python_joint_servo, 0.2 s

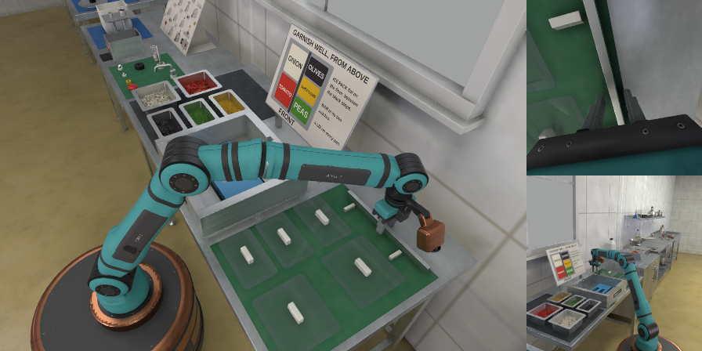R joints 12 29 70 0 81 60, 921 -180 22, 0 0 -100, 95 32 0, 34. Base. Camera 430 -716 887, 15 68 -72, 98 -22 0
arm.servo_j([0.207, 0.501, 1.215, 0.004, 1.419, 1.041])
arm.gripper.move(0.034)
base.move(0.000, 0.000, 0.000)

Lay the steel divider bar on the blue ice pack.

arm.servo_j([0.207, 0.502, 1.213, 0.004, 1.422, 1.041])
arm.gripper.move(0.004)
